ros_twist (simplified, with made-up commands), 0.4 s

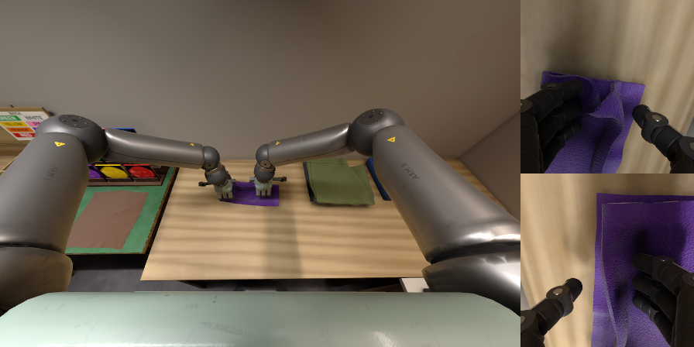R 596 -10 800, 37 2 -93, -93 -6 -37, 50, tips 0 -35 145, 23 33 147, 0 33 147, -23 33 146. L 582 157 799, 37 2 -93, 93 5 37, 50, tips 0 35 145, 23 -33 146, 0 -33 147, -23 -33 147. Base. Head 0 52. Camera 131 1 1489, 61 0 -79, 0 -100 0

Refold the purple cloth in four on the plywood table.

right_twist: {linear: {x: 0.015, y: 0.001, z: 0.001}, angular: {x: 0.00, y: 0.00, z: 0.00}}
right_gripper: {position: 0.050}
right_thumb: {thumb_x: 0.000, thumb_y: 0.000, thumb_z: 0.000}
right_index: {index_x: 0.000, index_y: 0.000, index_z: 0.000}
right_middle: {middle_x: 0.000, middle_y: 0.000, middle_z: 0.000}
right_ring: {ring_x: 0.000, ring_y: 0.000, ring_z: 0.000}
left_twist: {linear: {x: 0.017, y: 0.002, z: 0.000}, angular: {x: 0.00, y: 0.00, z: 0.00}}
left_gripper: {position: 0.050}
left_thumb: {thumb_x: 0.000, thumb_y: 0.000, thumb_z: 0.000}
left_index: {index_x: 0.000, index_y: 0.000, index_z: 0.000}
left_middle: {middle_x: 0.000, middle_y: 0.000, middle_z: 0.000}
left_ring: {ring_x: 0.000, ring_y: 0.000, ring_z: 0.000}
cmd_vel: {linear: {x: 0.000, y: 0.000}, angular: {z: 0.000}}
head: {pan: 0.00, tilt: 0.00}
